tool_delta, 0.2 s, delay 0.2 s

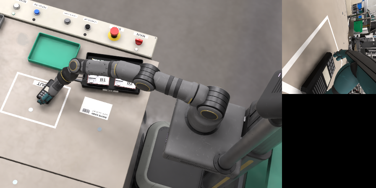R -229 1692 734, -45 85 29, -53 1 -85, 81, tips 13 -28 92, 18 106 93, 3 106 94. Camera 1708, 9 91 40, 99 -10 0

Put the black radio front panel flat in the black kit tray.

R502501504500500500500t500504503i500494504m500495504
